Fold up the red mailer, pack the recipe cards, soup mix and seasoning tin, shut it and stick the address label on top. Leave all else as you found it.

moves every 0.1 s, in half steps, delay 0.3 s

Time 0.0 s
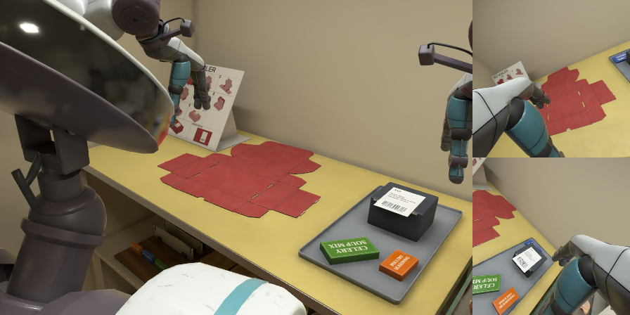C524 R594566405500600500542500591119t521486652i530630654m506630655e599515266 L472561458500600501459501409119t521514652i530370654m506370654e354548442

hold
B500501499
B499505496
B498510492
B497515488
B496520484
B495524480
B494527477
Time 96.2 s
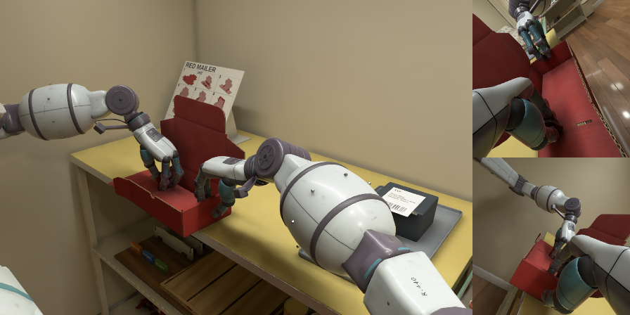C524 R485617450474593527436462567025t522536653i529582655m505581655e555590315 L448626496506599512413499549000t520455653i530439654m506433654e317583479

R497474497e503482499 L499514502
R496470492500504500500e505474491 L499512502
R501472485t500499501m500501501e506478483
R508478482500504500500
R513486485
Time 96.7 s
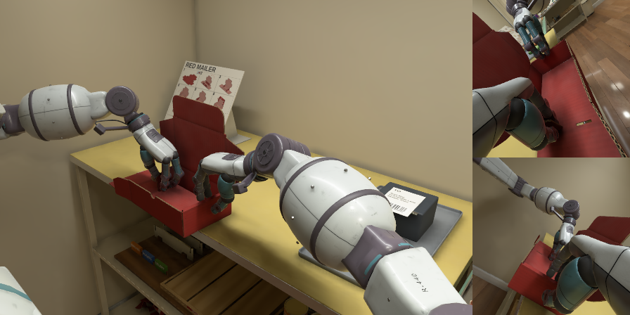C524 R484612449474593527437462568025t522536653i529581655m506581654e556586314 L448626495506599512413499549000t520455653i530439654m506433654e317584479

R506496494
Ri501500500 L499512502
R499502502
hold
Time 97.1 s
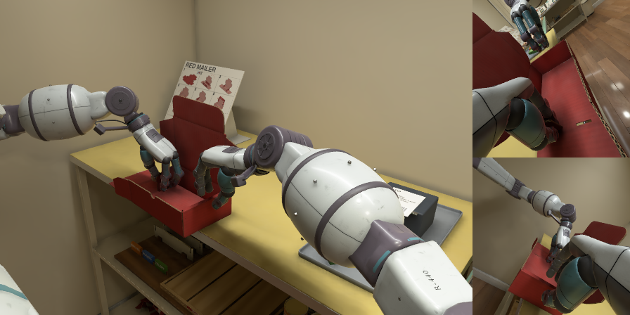C524 R486608446475593528438462569026t521535654i529581655m506582655e556584310 L448626495506599512413499549000t520455653i530439654m506433654e317584479

R502502501 Lt503489497
R501512503
R501524503
R501530503
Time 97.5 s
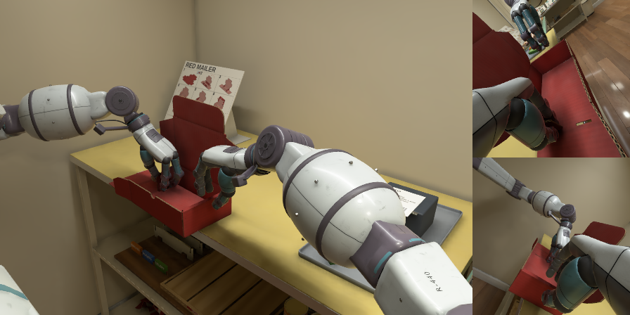C524 R486608446475593528438462569026t521535654i530581655m506582655e556585310 L448626495506599512413499549000t520455653i530439654m506433654e317584479

R501526503
R501526503
R501534503
R501534503m500499501
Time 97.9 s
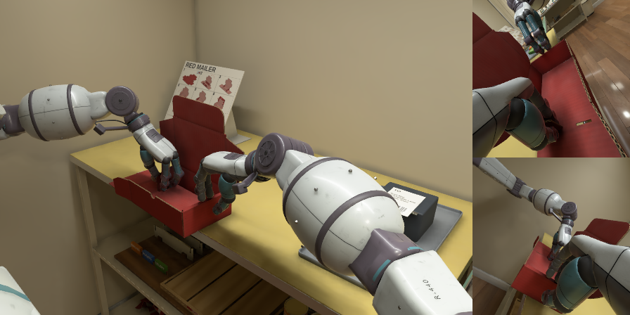C524 R486612446475592529438462568027t521535654i530581655m506582654e556587310 L448626495506599512413499549000t520455653i530439654m506433654e317584479

hold
Ri499500500
Rm500496502
R501526504t500498500i499501500m500498503e499494508
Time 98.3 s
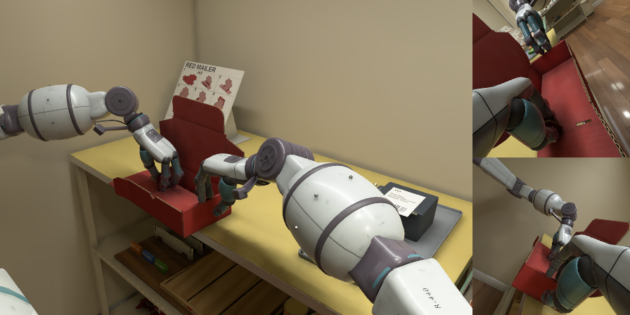C524 R486613446474592531438460568028t521535654i530582655m506584653e556589309 L448626495506599512413499549000t520455653i530439654m506433654e317584479

R501502504t500494500i500505500m500501503e501480511
R500474506491498497500t500491500i500510500m500506503e501470517 Lt504489497m500505498
R495464515487500489500t500489500i500511500m500512501e498444537
R490468524482504477500t500489500i500511500m500513499
R486482529478506472500t500489500i500510500m500512499
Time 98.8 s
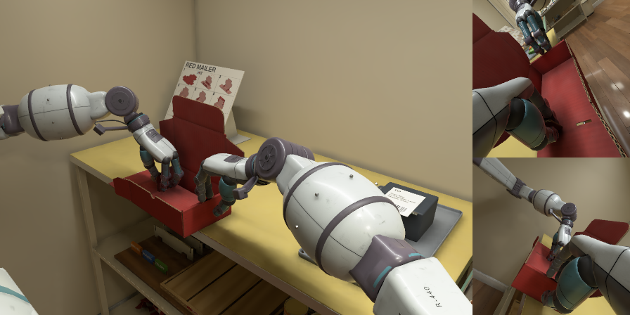C524 R486612446474592529438461568033t521531654i529585655m506584656e556586310 L448626495506599512413499549000t520455653i530439654m506433654e317584479

R487486532476506471500t500489500i500510500m500510499
R487488532478506470500t500489500i500511500m500510499
R487490532480506470500t500488500i500511500m500510499
R489490526481506475500e473432563
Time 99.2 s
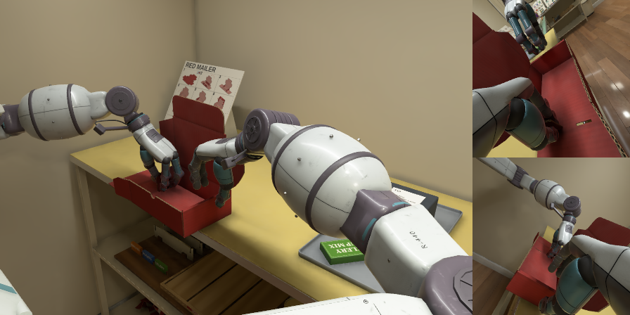C524 R484606450490598517435481574061t521518654i529599655m506600655e554570324 L448626495506599512413499549000t520455653i530439654m506433654e317583479

R492492523485504480500m500504500e472442552
R496496513492502487500e482470530 Le496498499
R500498506e495488509 Lt502488497i499506498m500502499
R501530498e503510499
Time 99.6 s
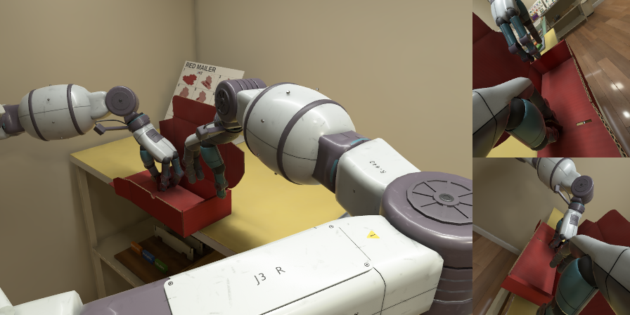C524 R483604455510599502437505578085t521505654i530611655m506610654e548556338 L448626495506599512413499549000t520456653i530439654m506433653e317584479

R501542503
R499556502
R500564500
R501558503
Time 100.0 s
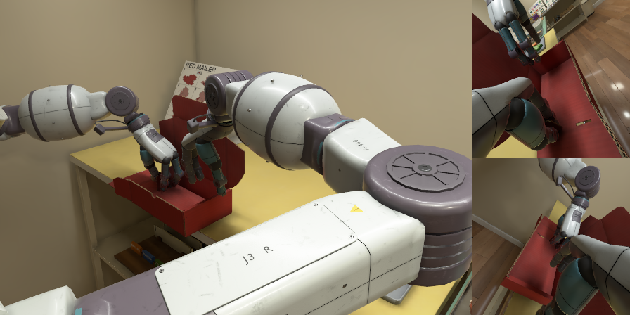C524 R483608457514599500438509578087t521504654i529611655m506611655e548556339 L448626496506599512413499548000t520456653i530439654m506433653e317583479

R501554503e502520501
R500546500
R500536500
R500532500
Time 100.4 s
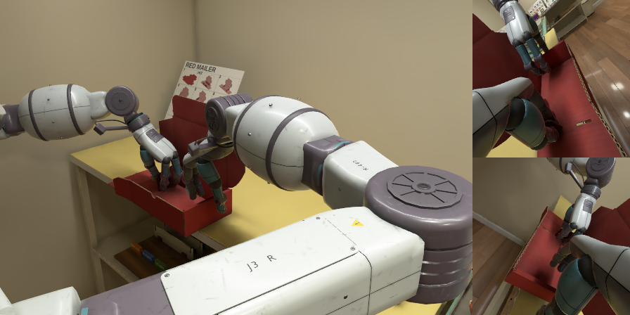C524 R483619457514599500438509578087t521504654i529611655m506611655e548563339 L448626496506599512412499548000t520455653i530439654m506433654e317583479

R501530503 L500512500
R502528501
R502526501496500499500i501502500
hold
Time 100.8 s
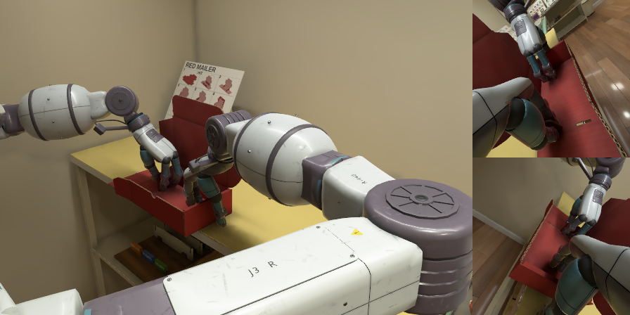C524 R482625457513599501438508578086t521504654i529610655m506611655e549566339 L448626496506599512412499548000t520455653i530439654m506433654e317583479

Ri502503500
R502524501 Lt503490497i500505498
L501508503t501496499i500502499m500501500
Ri502504500 L501504503500500500500t500501500i500499500m500499500
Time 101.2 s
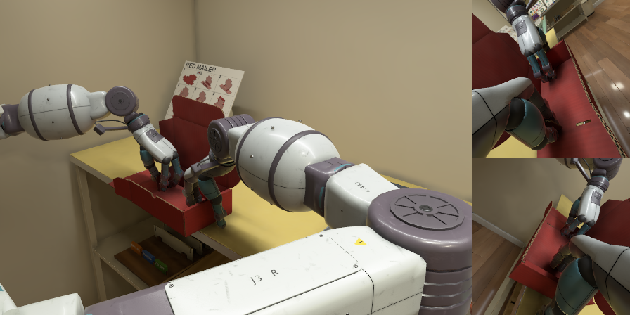C524 R482626457511599503437505578086t521504654i529610654m506611655e549567338 L448626495506599512412499548000t519455653i530439654m506433654e317583479

hold
L501500503t500501500i500499500m500499500
L498480506500510500500i500499500m500499500
Ri502505501 L496456511500520500500t500502500i500497500m500497500
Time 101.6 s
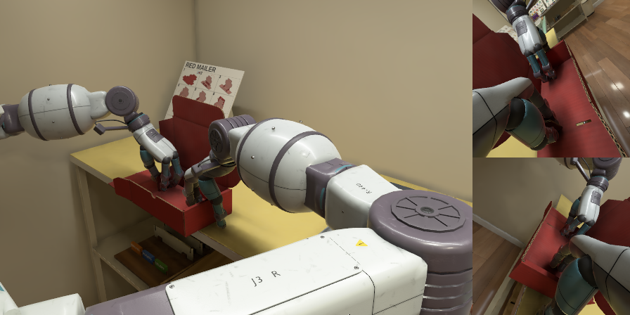C524 R483626457511599503438505578086t521504654i529610654m506611655e549567338 L448626496506599512412499548002t519457653i530438654m506432654e317583479

L493440515498526499500t501506500i500492500m500493500
L493436515498528499500t502509499i500483501m500490500
L495440515500528500500t502510500i500483501m500488501
Ri502506500 L496448513500524500500t501510500i500484500m500488501
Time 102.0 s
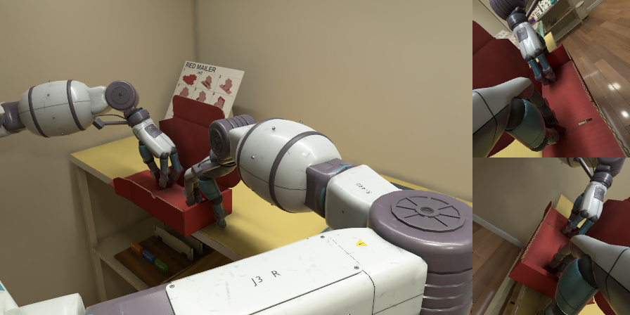C524 R483626457511599503438504578086t521504654i530610655m506611655e549567338 L447620497507599512417499557006t519459653i530436654m506430654e319582480

L497468509500514500500t501510501i500488500m500488501
Ri502506499 Lt500511500i500489500m500489500
Lt500511500i500489500m500489500
Ri502506499 Lt500510500i500490500m500490500
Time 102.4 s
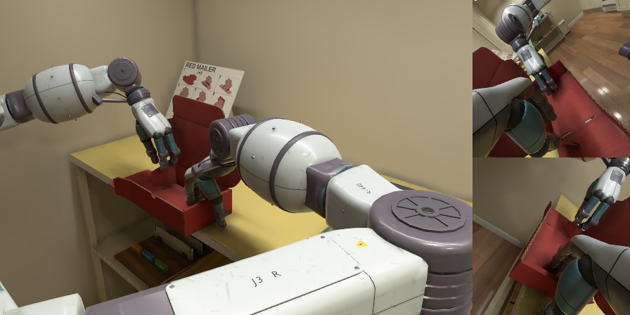C524 R483626457511599503438504578086t521504654i530610655m506611655e550567337 L446607499511599510429500571034t521471653i530416655m506416655e324581482

Lt500506500m500494500
Ri501507500 Lt500502500
Lt500504500i500492500m500492500
Lt498514500i500488500m500483501
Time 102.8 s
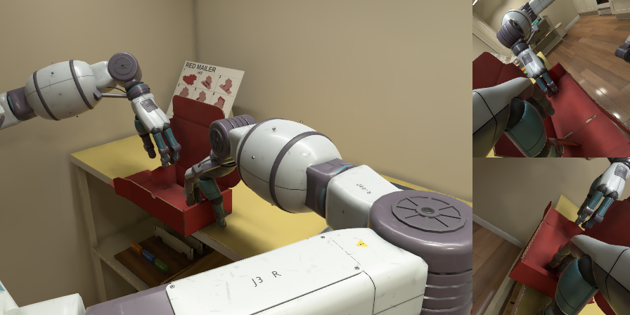C524 R483626457511599503438504578086t521504654i530611654m506611655e550567338 L446607499510599510430500571060t521483654i530403655m506402655e324581482

Lt497515501i500483499m500483501
Lt496520498i502483498m501483500
Lt496522496i503483498m501483499
Ri502508500 Lt497523494i503483496m501483498
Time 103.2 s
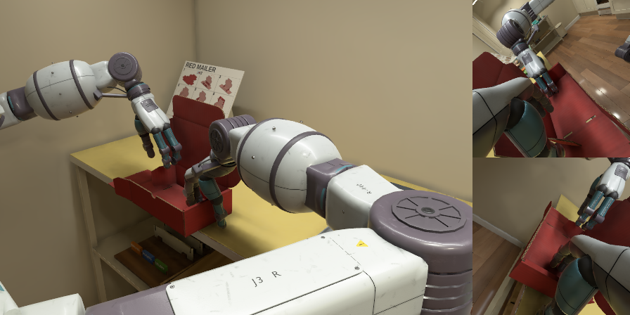C524 R483626456511599503438504578086t521504654i530611655m506611655e550567337 L446607499510599510430500571081t520492654i530392655m506389655e324581482

Lt498519494i502483495m500483497
Lt498516493i502484494m500483496
Ri502508499 Lt499512494i502484493m500483495
Lt499511494i502484492m500483494
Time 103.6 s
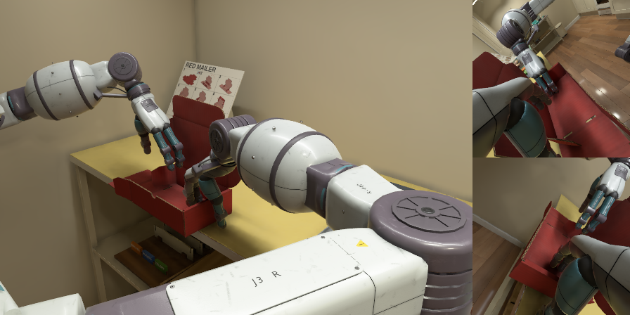C524 R483626456511599503438504578086t521504654i530611655m506611655e550567337 L446606499510599510430500571119t515519649i533370652m507368654e324581482

Lt499509494i501485491m500483492
Li501485491m500484492
Ri502508499 Li501487490m500484491
Li501489491m500488493
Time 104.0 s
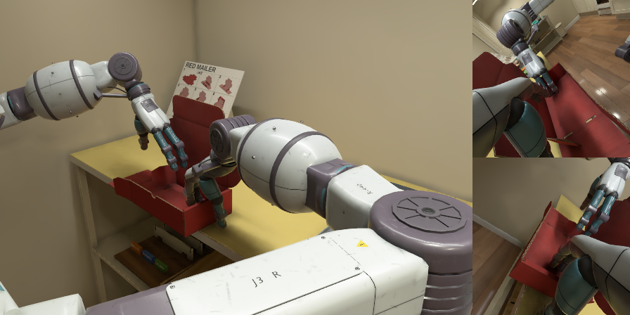C524 R483626456511599503438504578087t521504654i530611655m506611655e550567337 L446607499510599510430500571119t514534642i535347641m507344647e324581482

Lm500491494
L501504504i501494495m500493496
Ri502508500 Li501494495m500494497
L501504504i501494494m500495497
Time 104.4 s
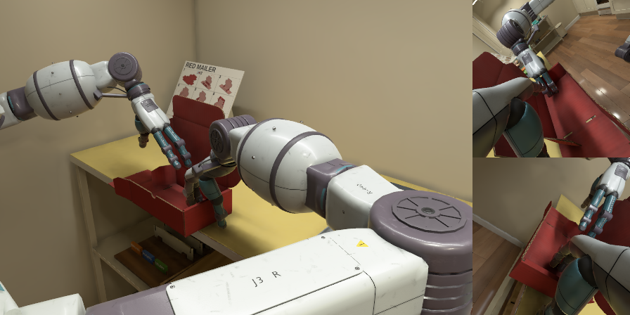C524 R483626456511599503438505578087t521504654i530611654m506611655e550567337 L446607499510599510430500571119t513537639i536336634m507328638e324581482

Li500495494m500495496
Li500495494m500495496
Li500495494
L490502511501498504500i501495494m500497498
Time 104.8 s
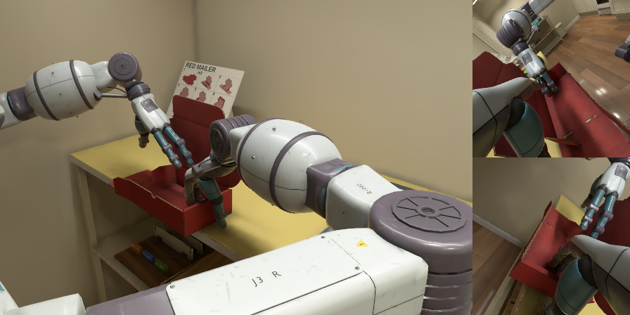C524 R483626456511599503438505578087t521504654i530611654m506611655e550567337 L446607499510599510430500571119t513537639i537330628m507320633e324581482

Ri501509500 L470498528505490510500i501495494m500497498
L452496543510482516500i501495494m500497497
L441494552511478518500i500495494m500496497e472480491
L437494555513476519500i500495494e473478491
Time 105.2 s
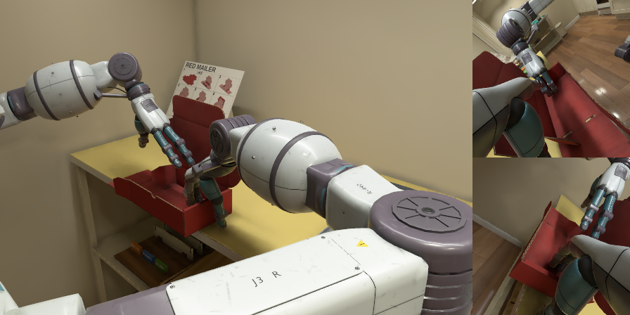C524 R483626456511599503438504578087t521504654i530611655m506611655e550567337 L443606501506599512428496569119t513537639i537328626m507314629e323580481

Ri502509499 L437494555512476521500i500495494e479482493
L439494556512478521500i501495494e483484494
Re492490516 L439494558514478521500i501495494
L440498554514478521500i501495494
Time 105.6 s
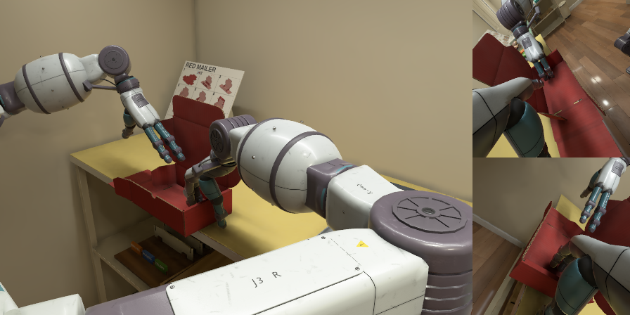C524 R483626456511599503437504578087t521504654i529611655m506611655e550568337 L428605512490597520418480554119t513537639i537326624m507310626e317576479

Ri502509499 L448508548513478519500i501496495m499500499
Ri502509498 L467528535510484516500i500498497m498497494
L493548515506492508500m499500499
L513560498i500501501m500501501
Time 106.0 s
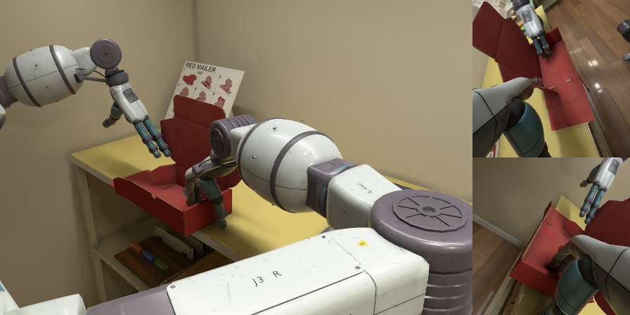C524 R483626456511599503438504578087t521504654i530611655m506611655e550567337 L416603522474593525415465540119t513537639i538321618m507310626e314573478

L518560489i500503503
L517546480500500500500
L511526468498498499500
L509508459497498501500
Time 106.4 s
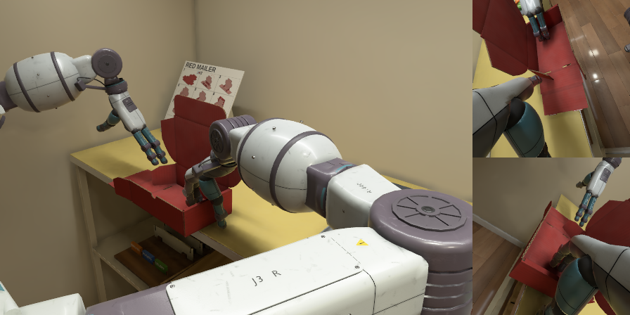C524 R483626456511599503438504578087t521504654i530612654m506611655e550567337 L414613524468591527415460534119t513537639i538320617m506310625e314576478

Ri501509500 L508500456496496501500
L510500457493496502500i500499499
L510500457492496504500
Ri502509500 L516498459491496503500i500499500
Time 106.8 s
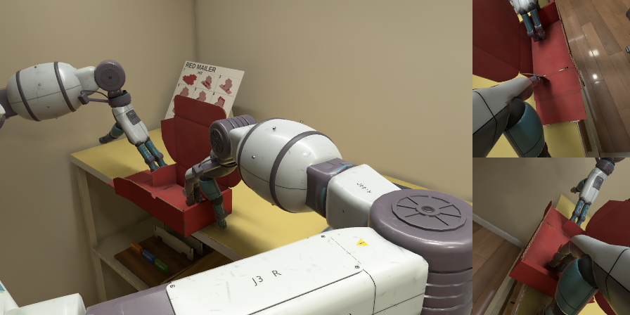C524 R483626456511599503438505578087t521504654i530612654m506611655e549567337 L417617516466591526415459533119t513537639i538323620m506311626e313577477

L521496463491496503500m501499499
L531498470491498503500m502498499
L539498483491502503500i500500499m503499499
L542500499493506502500i500498497m502498498e545496517
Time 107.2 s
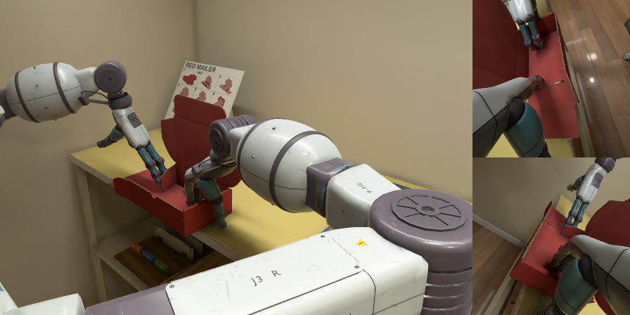C524 R483626456511599503438505578087t521504654i530611655m506611655e550567337 L419616506464591520414459532119t513537639i538322619m505312627e315577478

L541502516496512501500i500497496m500498497
L531502521498512499500i501495494m498496496
L516504514m495497496
L503488505i500499498m494498496
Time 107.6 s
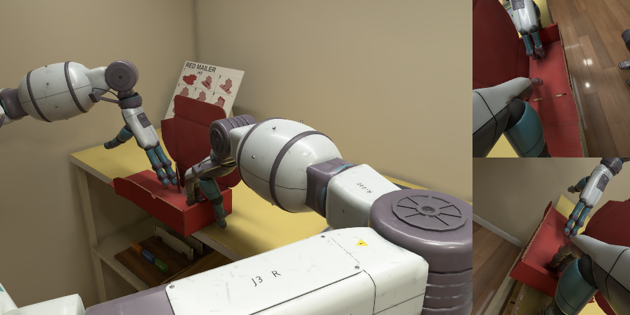C524 R483626456511599503438504578087t521504654i530612655m506611655e550567337 L427615503463591516416459536119t513537639i537323621m509311627e324577482

L492458497i500502502m493497495
L483438494500500500500i500503503m494499497
L465436492i500502503m498501502
L442452491495502503500m503504506
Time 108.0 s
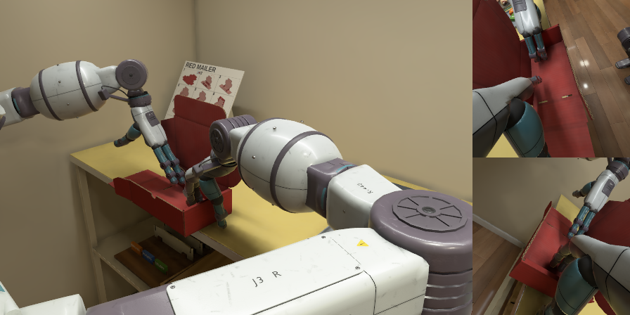C524 R483626456511599503438504578087t521504654i530611655m506611655e550567337 L430611504463591518418459540119t513537639i538320616m504308622e326576483

L414478493492502506500m505503504e438488477
L398494496490502505500e420488467
L392500494490504505500m502500500e418494462
L393504492489504507500e420500461
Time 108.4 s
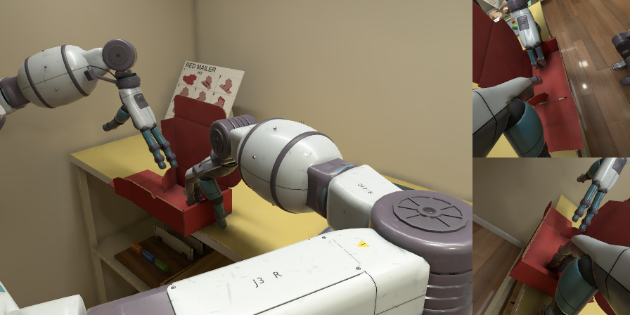C524 R483626456511599503438504578087t521504654i530612655m506611655e550567337 L420600502463591517419460542119t513537639i538322619m503309625e318573480

L395508493489502507500
Ri501509499 L413522496490502505500
L446550499
L478570503495500503500
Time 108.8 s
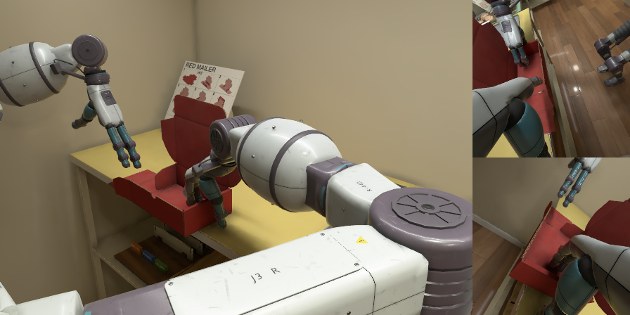C524 R483626456511599503438504578087t521504654i530611655m506611655e550567337 L397600499460591512421459547119t513537639i538322619m506310625e300573471

L499570510497500503500
Ri502509499 L513552519
L524526529500502500500
Ri502509499 L530508535500506500500
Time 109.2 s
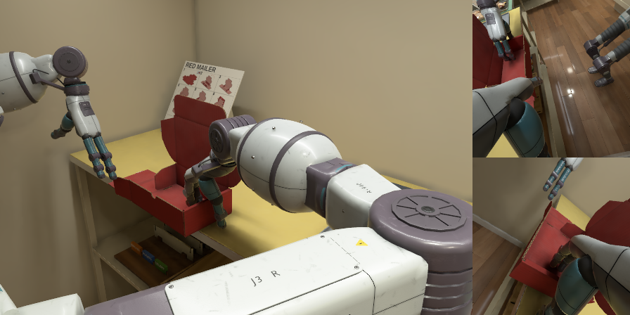C524 R483626456511599503438504578087t521504654i529611655m506611655e550567337 L387610498459591509422460549119t513537639i538322619m506310625e293574467

L536502537500508500500m500501501
Ri502509499 L539502534500508500500
L543502529500506500500m498501501e546498526
L546502521502508501500m497499499
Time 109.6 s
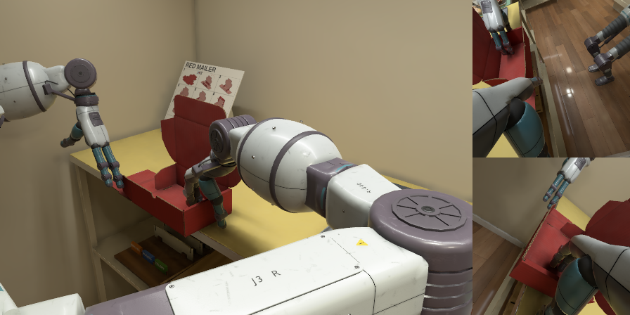C524 R483626456511599503437504578087t521504654i530612655m506611655e550567337 L392614504458590509424460551119t513537639i538322619m507310626e300576471

L548500514502508501500m495498498
Ri503509499 L551502506500508500500m495497496
L551504500501510498500m497496496
L549506497503510499500m500496496
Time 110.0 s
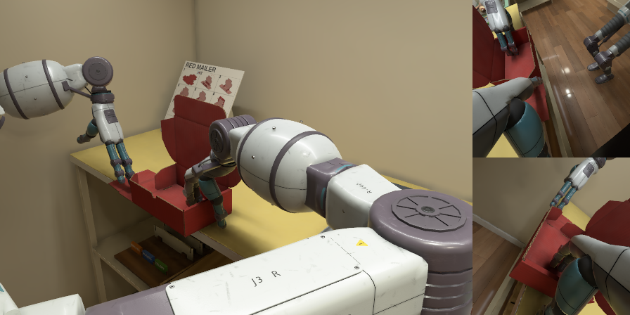C524 R483626456511599503438504578087t521504654i530612655m506611655e550567337 L401614509459590512428460556119t513537639i538322619m506312627e310576476

Ri502509499 L548510495506512496500m504497497
L539510496506512494500m507499499
L520508498i500500499m507496494
L504504501i500496494m501499498
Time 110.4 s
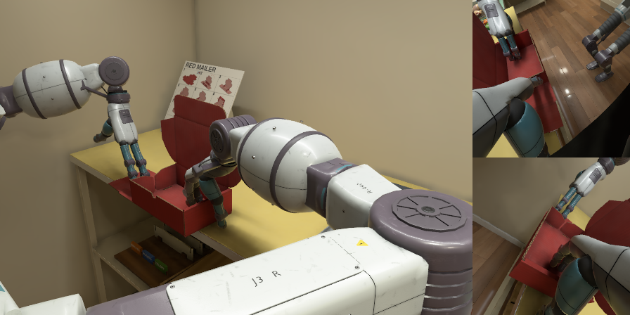C524 R483626456511599503438505578087t521504654i530612654m506611655e550567337 L412614508460590516432459561119t513537639i538322619m503308623e319577480

Lm498500499
Li500496494m496499499
L503504503m498497496
L518506496504506495500i501500500m499497496
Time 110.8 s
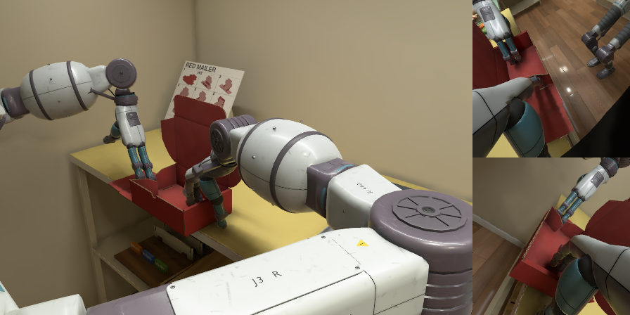C524 R483626456511599503438505578087t521504654i530612654m506611655e550567337 L416615508463591520433459563119t513537639i537322619m509308623e320577480

L534508488510512489500i501502503m500500499
Ri501509500 L537510478515512486500i502504507
L531508470513512485500i502505506m500499498e487498496
Ri501508500 L514506463510508489500i502504506m500496495e482494492
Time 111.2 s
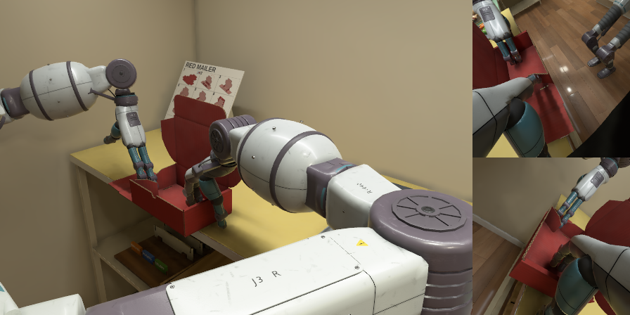C524 R483626456511599503438505578087t521504654i530612654m506611655e550567337 L418616507466591523434459563119t513537639i537321616m506307622e320578481

L500506462504504493500i500502502e478496491
L496506475i499497497
L498502493i498493491m500501500
R499524504 L504476508i499494492m500501501
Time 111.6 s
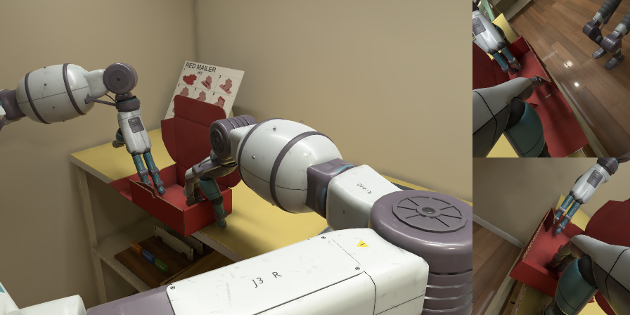C524 R483626456511599503438505578087t521504654i530612655m506611655e549567337 L424616500476591534435459564119t513537639i539327624m506308624e317577479

L506446513i500496493m500503503
L494434513i502497495m500503503
L472440514i503499498
L438462515i502501503
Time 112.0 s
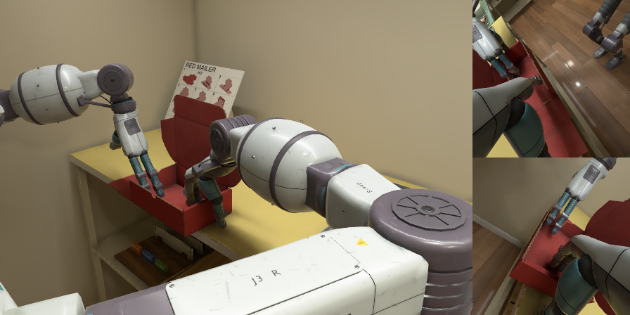C524 R483626456511599503437504578087t521504654i530611655m506611655e550567337 L423613498477591534435459564119t513537639i536321617m506307622e318576480

L410484512i500503505
L395496512
L396500510
L403514506494496498500
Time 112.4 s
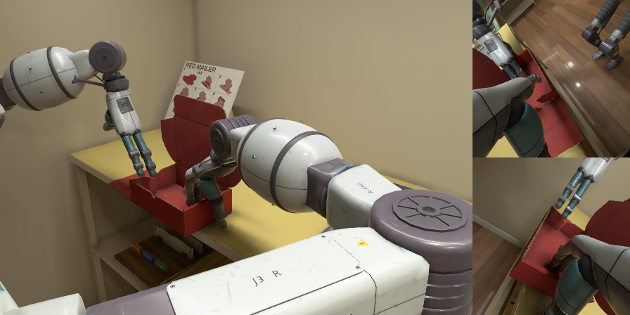C524 R483626456511599503437504578087t521504654i530612655m506611655e550567337 L415602500477591534435460564119t513537639i539320616m506311625e309574476

L415530501487492496500
L446550499480488491500
L477570494472484489500
L492580491470482488500
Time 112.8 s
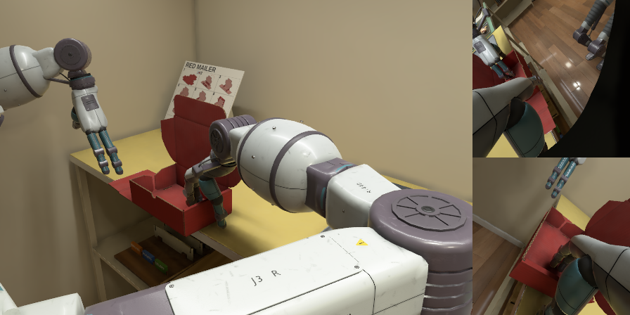C524 R483626456511599503437504578087t521504654i530612655m506611655e550567337 L393603501478592532433462564119t513537639i538322619m506311626e290573464

L495582490471482486500
L493580489469482486500
L491582489469482486500
L493584489470482484500
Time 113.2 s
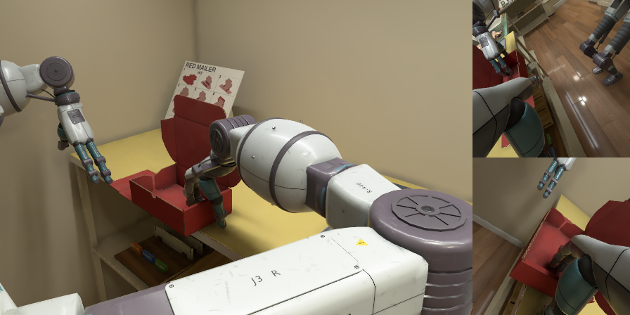C524 R483626456511599503437504578087t521504654i530611655m506611655e550567337 L387617497484598511424480561119t513537639i538322619m506311625e283573458

Ri502509499 L492584491472482484500e484506486
L494588492475484487500e494508494
L499592497480488489500e504510501
L503592503489494494500
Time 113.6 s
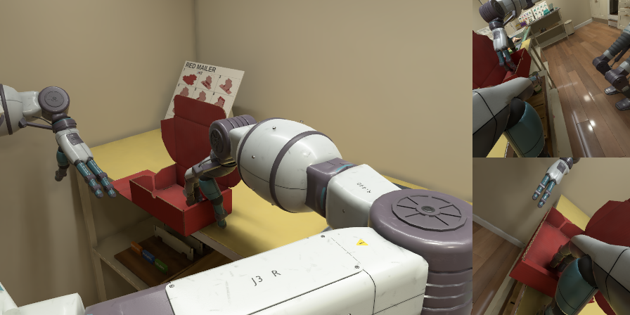C524 R483626456511599503437504578087t521504654i530612655m506611655e550567337 L386635493495599487415503552119t513537639i538322619m506311625e279574455

L508590509
L514574515
L520556521
L530532531e531516527
